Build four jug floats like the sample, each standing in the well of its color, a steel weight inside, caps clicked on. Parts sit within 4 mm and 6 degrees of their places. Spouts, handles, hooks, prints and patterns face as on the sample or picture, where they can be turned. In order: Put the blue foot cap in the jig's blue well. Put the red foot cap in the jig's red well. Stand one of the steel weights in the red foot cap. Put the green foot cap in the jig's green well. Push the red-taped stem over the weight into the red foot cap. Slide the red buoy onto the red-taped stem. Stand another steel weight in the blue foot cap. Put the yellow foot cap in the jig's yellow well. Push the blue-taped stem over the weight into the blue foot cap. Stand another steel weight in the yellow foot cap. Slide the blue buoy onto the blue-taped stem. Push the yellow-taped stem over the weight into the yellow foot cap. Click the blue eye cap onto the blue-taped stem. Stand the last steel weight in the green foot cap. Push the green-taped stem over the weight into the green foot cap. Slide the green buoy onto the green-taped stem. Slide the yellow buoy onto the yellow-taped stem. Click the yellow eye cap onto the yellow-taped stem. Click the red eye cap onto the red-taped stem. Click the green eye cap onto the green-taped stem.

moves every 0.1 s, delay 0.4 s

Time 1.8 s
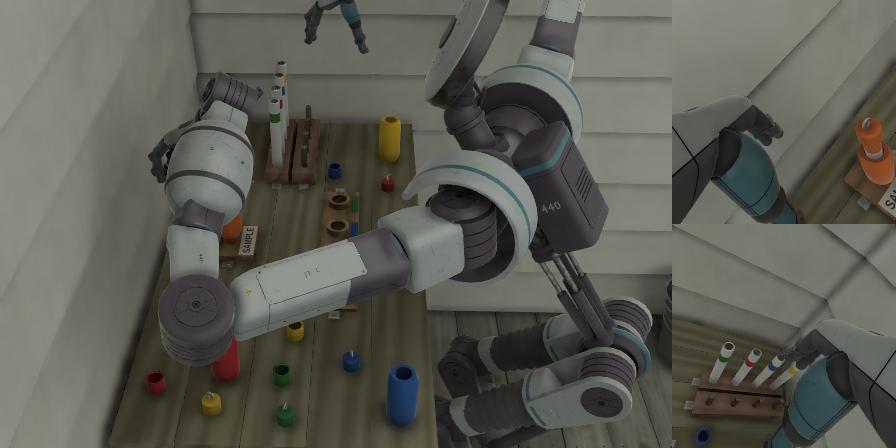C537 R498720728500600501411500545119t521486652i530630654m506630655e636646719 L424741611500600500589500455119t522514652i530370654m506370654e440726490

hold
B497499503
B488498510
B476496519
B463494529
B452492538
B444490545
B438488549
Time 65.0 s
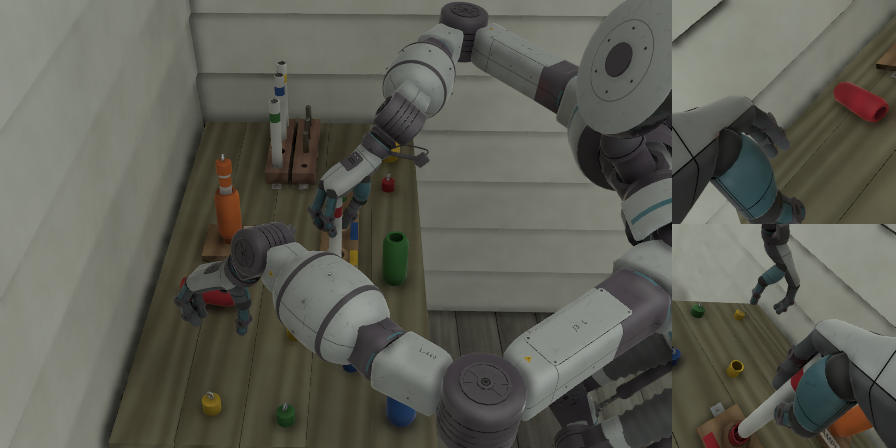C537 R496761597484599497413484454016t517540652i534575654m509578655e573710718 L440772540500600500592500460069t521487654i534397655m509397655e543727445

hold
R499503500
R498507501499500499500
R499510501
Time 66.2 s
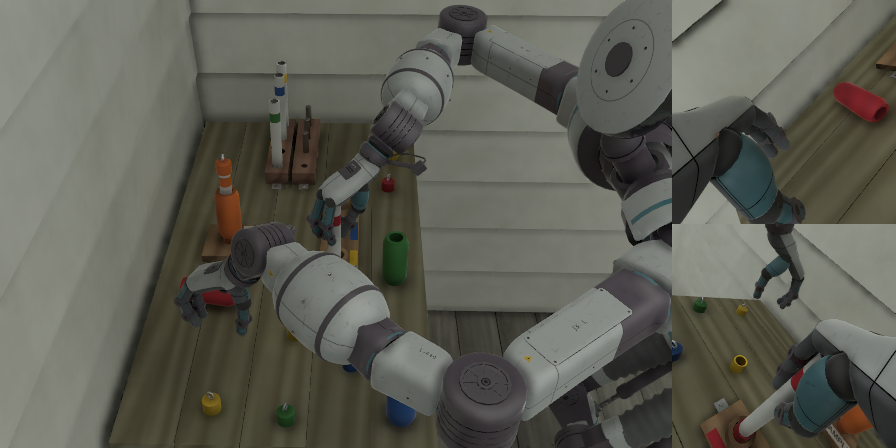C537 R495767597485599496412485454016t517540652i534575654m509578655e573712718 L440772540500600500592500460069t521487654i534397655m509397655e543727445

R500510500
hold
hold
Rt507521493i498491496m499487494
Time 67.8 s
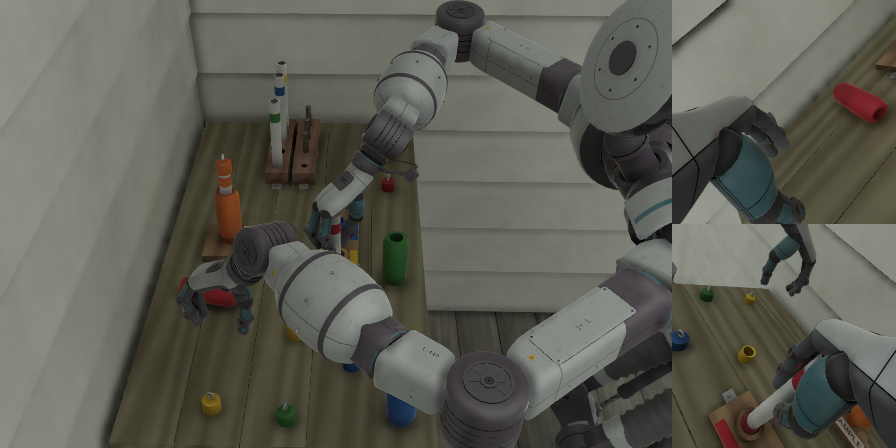C537 R495773597494600499412494453015t518540652i534574652m508576652e569708715 L441772540500600500592501460069t521487654i534397655m509397655e543727445

R500515503t503511497i499496499m500495499e499509500 L495499503500501500500t500503500i500498500m500497500
R500503503t500501500i500499500m500499500 L494496507500504501500t500506500i500494500m500494500
R499502502t500499500i500501500m500501500 L492498518500510502500t500506500m500494500
L491499528500516504500
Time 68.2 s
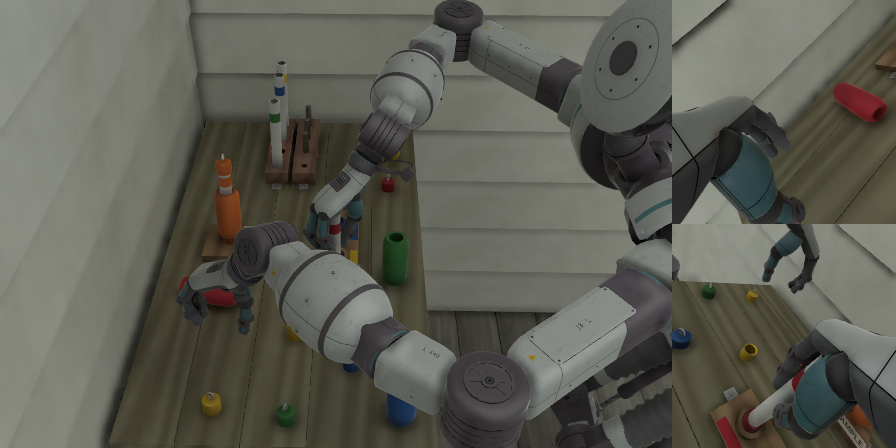C537 R494773597496600500412497453015t518539652i534573652m508576652e568708714 L441772540500600500592501460069t521487654i534397655m509397655e543727445

R501503501i500501500m500501500 L491505537500523505500
R501502501t500500499i500502500m500501500 L490509540500528507500
R500497501t500496500i500506501m500506501 L489512540500531508500e486511523
R500490500t502493501i500510502m500509502 L489511537499531509500e485512526
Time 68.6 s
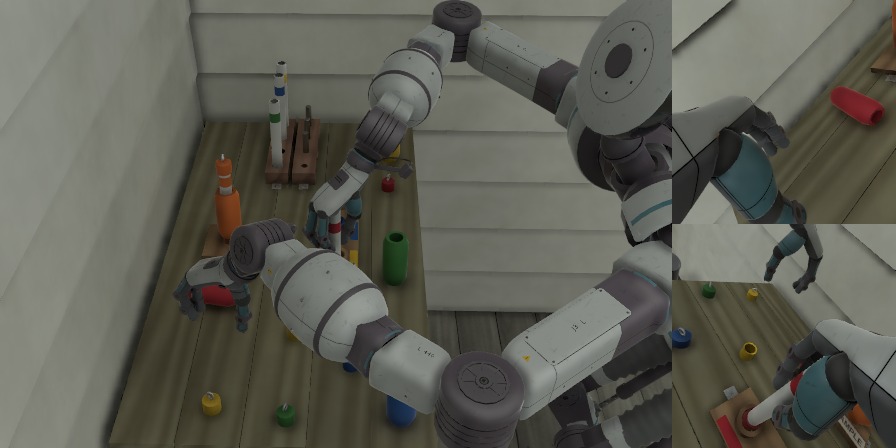C537 R494772597498600501412499453018t518537652i534574652m508576652e568708714 L439771543498600500589502455079t521491654i534392655m509392655e542727447

R500477500t503493501i500512502m501510502 L491510535498531509500e484514530
R501465500t502496501i500506501m501505501 L492511536497531509500e483516535
R501454500m501501501 L491510536496531509500e482512539
R500448500 L491511537495531509500e481510544
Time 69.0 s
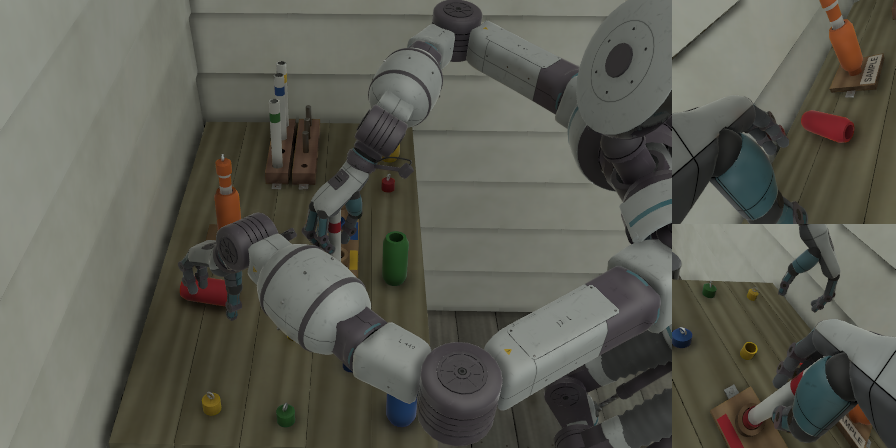C537 R495772598499600501411499453022t518535652i534577652m508579652e568707714 L436773559490599502565509425081t521493654i534391655m509391655e536731456

R500449502500501500500t501500500 L490511539494530509500e481506549
R501454505500502500500 L490512540493528509500
R504467513500503499500 L491513535494522508500
R506479522500504499500 L493513528495516506500
